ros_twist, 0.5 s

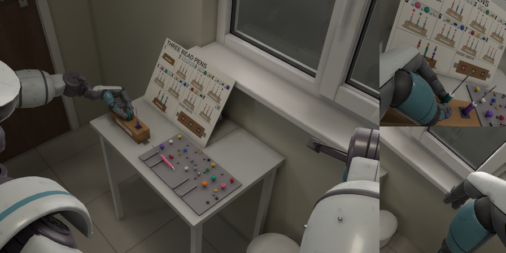R 595 -582 1175, 0 0 -100, 100 0 0, 119, tips 21 -14 152, 30 130 154, 6 130 155. L 756 331 803, -9 -85 -52, -100 6 6, 0, tips 21 -43 153, 24 -71 155, 9 -55 79. Base. Camera -16 -640 1823, 57 47 -67, 64 -77 0

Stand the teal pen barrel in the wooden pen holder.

right_twist: {linear: {x: 0.000, y: 0.000, z: 0.000}, angular: {x: 0.00, y: 0.00, z: 0.00}}
right_gripper: {position: 0.119}
right_thumb: {thumb_x: 0.000, thumb_y: 0.000, thumb_z: 0.000}
right_index: {index_x: 0.000, index_y: 0.000, index_z: 0.000}
right_middle: {middle_x: 0.000, middle_y: 0.000, middle_z: 0.000}
left_twist: {linear: {x: 0.001, y: -0.001, z: -0.019}, angular: {x: 0.00, y: 0.00, z: 0.00}}
left_gripper: {position: 0.000}
left_thumb: {thumb_x: 0.000, thumb_y: 0.000, thumb_z: 0.000}
left_index: {index_x: 0.000, index_y: 0.000, index_z: 0.000}
left_middle: {middle_x: 0.000, middle_y: 0.000, middle_z: 0.000}
cmd_vel: {linear: {x: 0.000, y: 0.000}, angular: {z: 0.000}}
